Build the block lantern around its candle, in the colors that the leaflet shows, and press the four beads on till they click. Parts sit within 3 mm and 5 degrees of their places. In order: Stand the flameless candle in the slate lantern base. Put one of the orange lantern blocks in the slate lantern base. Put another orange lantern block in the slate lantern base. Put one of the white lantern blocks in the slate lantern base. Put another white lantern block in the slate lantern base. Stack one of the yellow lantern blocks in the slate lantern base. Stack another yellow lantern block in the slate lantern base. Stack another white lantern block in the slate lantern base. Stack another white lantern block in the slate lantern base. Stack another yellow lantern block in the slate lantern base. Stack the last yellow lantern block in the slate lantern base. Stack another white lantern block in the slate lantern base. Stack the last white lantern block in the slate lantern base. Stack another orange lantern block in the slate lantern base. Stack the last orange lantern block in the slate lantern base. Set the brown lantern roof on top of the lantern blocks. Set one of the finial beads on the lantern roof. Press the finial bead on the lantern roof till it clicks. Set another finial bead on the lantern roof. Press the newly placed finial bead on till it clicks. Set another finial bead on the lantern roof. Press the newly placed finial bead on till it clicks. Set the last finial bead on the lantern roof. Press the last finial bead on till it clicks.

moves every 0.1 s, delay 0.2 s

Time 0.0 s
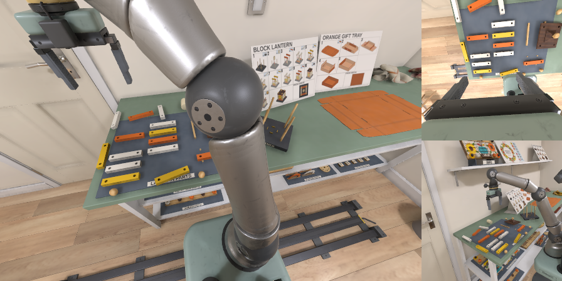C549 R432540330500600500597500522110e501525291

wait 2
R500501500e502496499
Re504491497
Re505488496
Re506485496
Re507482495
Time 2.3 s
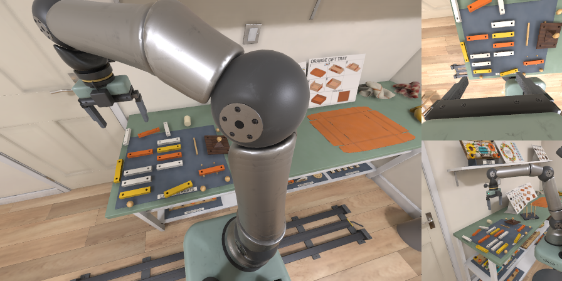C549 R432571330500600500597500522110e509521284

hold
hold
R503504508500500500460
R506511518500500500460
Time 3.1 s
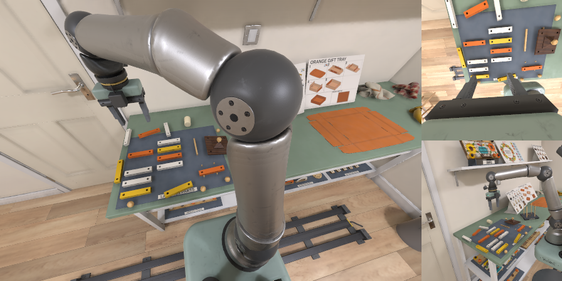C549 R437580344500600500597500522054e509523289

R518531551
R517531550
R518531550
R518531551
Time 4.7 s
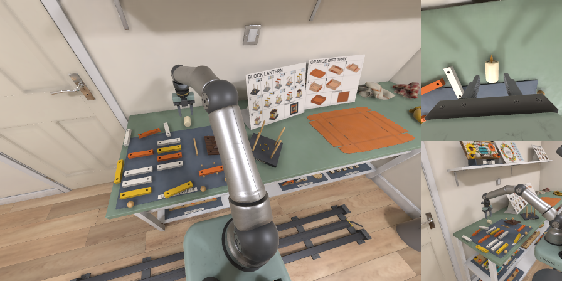C549 R461629413500600500598500521054e503553335

hold
R500508499501502500500
R500516499500504500500
R500522499500504500500
R500525499500503500500
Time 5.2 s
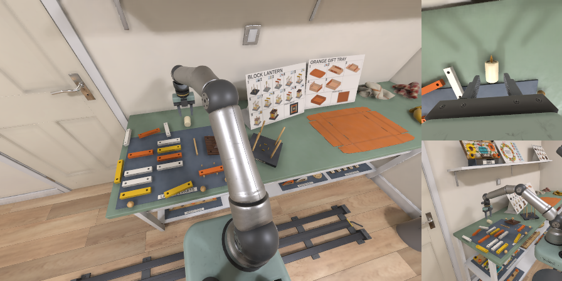C549 R461631413500600500598500519054e503553335

R500523499
R500518500
R500509500
hold
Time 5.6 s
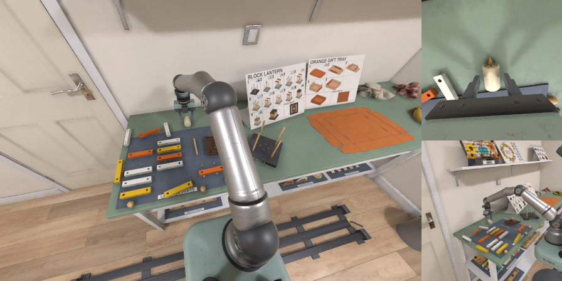C549 R461641412500600500599500515054e502556337

R500500500
R500500500500500500460
R500500500500500500460
R500500500500500500460
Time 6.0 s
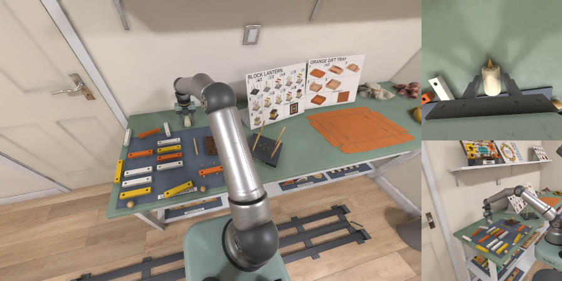C549 R461643412500600500599500515042e502556337

R500500500500500500490
R500500500500500500490
R500500500500500500490
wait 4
R500496499500503500500
R501493498500507500500
R501494498500515500500
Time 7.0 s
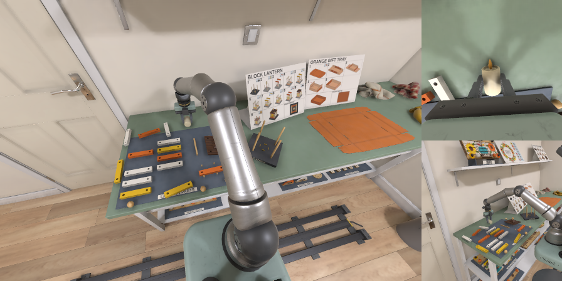C549 R461642412500600500599500513036e502555337

R502497499500523500500
R502498498500527500500
R502499497500529500500e498496496
R502500497500530500500
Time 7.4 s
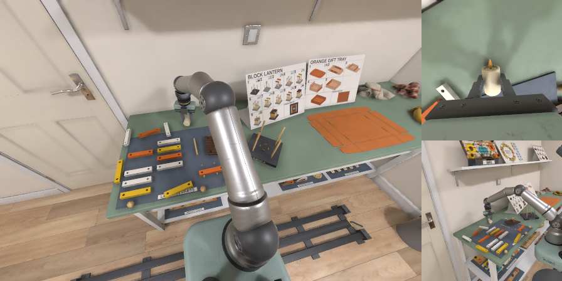C549 R462640411500600500598500481036e501554335

R503500498500530500500
R502500498500529500500
R502500498500528500500
R502500498500523500500
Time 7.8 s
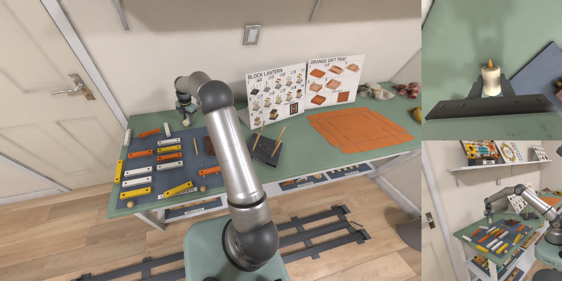C549 R463641410500600500580500439036e499552333

R501501499500517500500
R500504499500510500500
R501507499
R501505499
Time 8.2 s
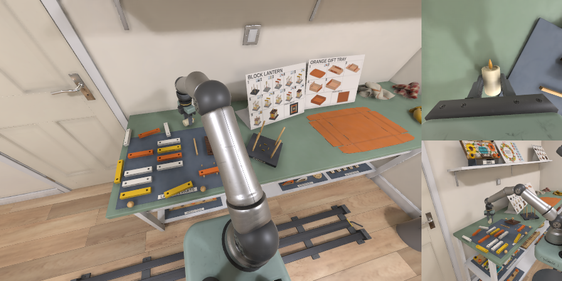C549 R463641410500600500560500420036e497552332

hold
hold
R500500500500500500515
hold
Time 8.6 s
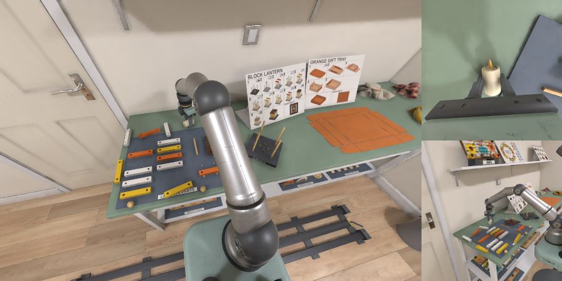C549 R464643409500600500560500420036e497552332

hold
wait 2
R500500500498500502500
R500500501496500505500
R501500501493500509500
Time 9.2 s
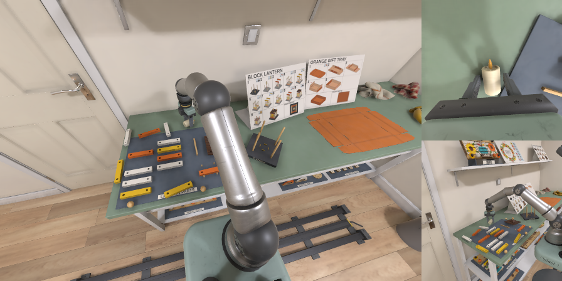C549 R463643409499600499560500420051e498552332

R501499500491500513500
R502500501490500514500
R501500501489500514500
R501500501489500514500
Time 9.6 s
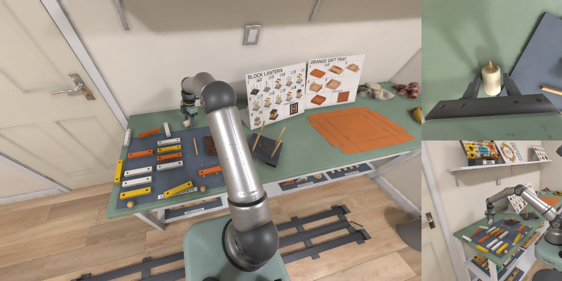C549 R464642410484598488560500420051e505556338

R501500501490500514500
R501500500490500514500
R501500500489500514500
R501499501489500514500
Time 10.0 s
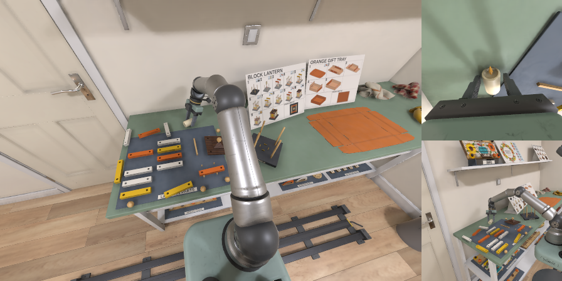C549 R464642410464589473560500420051e513563345

R501500501490500514500
R502500501493501511500
R502500501495501507500
R500499500497500504500
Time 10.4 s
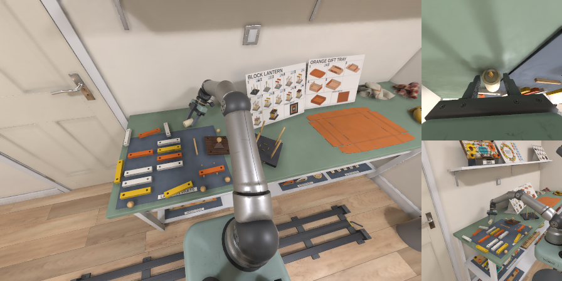C549 R465642410447575460560500420051e520572351

hold
hold
R500501500500500500460
R500501500500500500460
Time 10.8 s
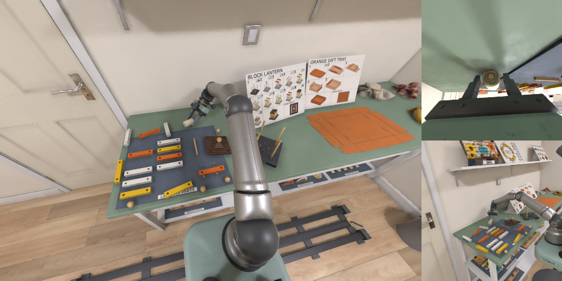C549 R465642411443571458560500420051e521574352

R500500500500500500460
R500500500500500500490
R500500500500500500490
R500500500500500500490
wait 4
R500495500502500498500
R500490500504500494500
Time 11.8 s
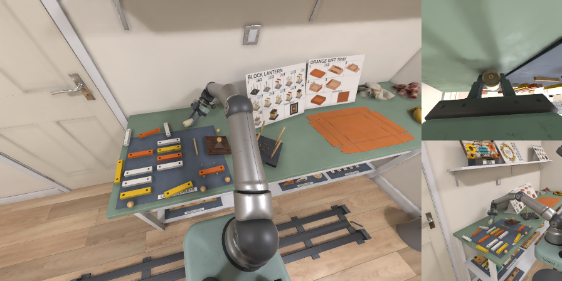C549 R465642411443571458560500420036e521574352

R501490500509500487500
R501494501514500480500
R502494502517500477500
R503493503518500476500
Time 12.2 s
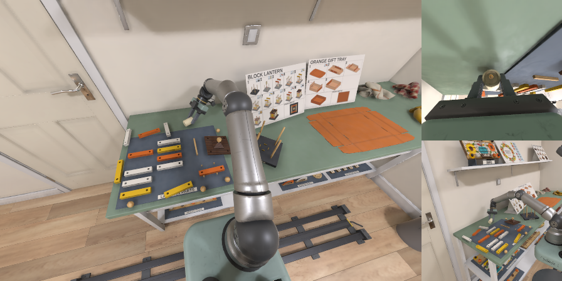C549 R465639411454582466560500420036e515564346

R503491502518500476500
R502491501518500475500
R502492501518500475500
R502493502518500475500
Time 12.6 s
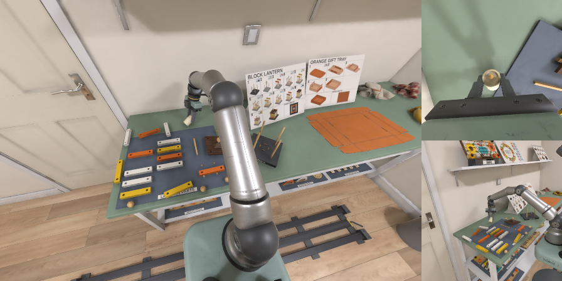C549 R467636412487599491559500420036e502552334

R502495502518500475500
R501497501518500475500
R501499500518500475500e465503478
R500500500518500476500
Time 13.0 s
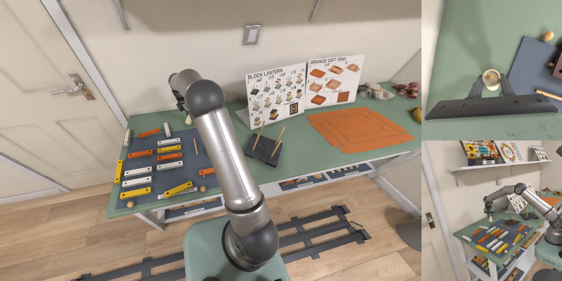C549 R468633412525595518559500420036e487549323

R500501500516499479500
R499502500512499484500
R500506500506500491500
R499508499
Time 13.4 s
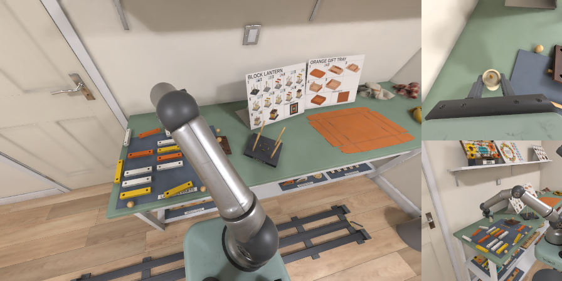C549 R468633412553575540560500420036e473553315

R499506499
hold
R500500500
hold
